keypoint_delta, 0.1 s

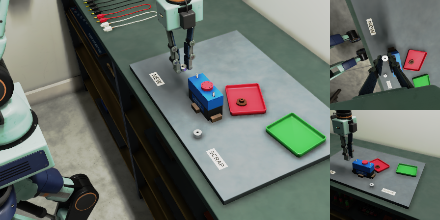R -1 626 874, 0 100 0, 91 0 43, 20. Base. Camera 761, -5 67 74, 100 7 0

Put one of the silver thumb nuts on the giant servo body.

R530503497507500503497500498 B500500500
